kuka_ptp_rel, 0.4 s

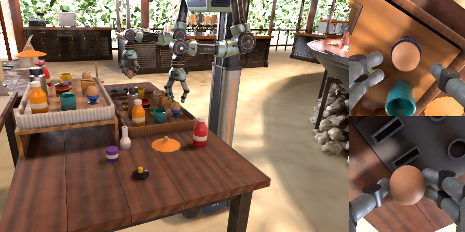R joints 4 1 92 1 -96 30, 443 -241 893, 1 0 -100, 87 -49 1, 35, tips 0 -26 146, 12 25 147, -12 26 147. L joints -14 16 108 16 -93 -56, 340 308 887, 0 -1 -100, -48 88 -1, 56, tips 0 37 146, 12 -36 147, -12 -36 147. Torso joints 890. Base. Camera 781 1391 1259, -34 -86 -37, -93 36 3

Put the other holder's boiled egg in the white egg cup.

R: PTP_REL {A1 -0.50, A2 -0.20, A3 -0.07, A4 -0.21, A5 0.61, A6 -0.01}
R: GRIP(20.2)
L: PTP_REL {A1 0.20, A2 1.18, A3 3.09, A4 1.23, A5 -3.39, A6 -8.98}
L: GRIP(56.5)
